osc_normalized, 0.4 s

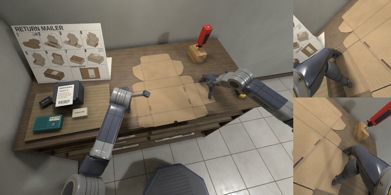R 587 -214 838, -7 0 -100, 100 0 -7, 96, tips 15 -12 123, 21 106 124, 4 109 125, -13 107 122, -28 104 102. L 587 239 838, -7 0 -100, -100 1 7, 96, tips 15 12 123, 21 -106 124, 4 -109 125, -13 -107 122, -28 -104 102. Base. Camera 239 217 1473, 48 -12 -87, -20 -98 2

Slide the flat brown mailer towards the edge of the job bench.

[-0.317, -0.051, 0.004, 0.000, 0.000, 0.000, -1.00, 0.000, 0.000, 0.000, 0.000, 0.000, 0.000, 0.000, -0.012, -0.001, 0.000, 0.000, 0.000, 0.000, 0.000, 0.000, -0.314, -0.051, -0.001, 0.000, 0.000, 0.000, -1.00, 0.000, 0.000, 0.000, 0.000, 0.000, 0.000, -0.001, 0.008, -0.002, 0.000, 0.000, 0.000, 0.000, 0.000, 0.000, 0.000, 0.000, 0.000]
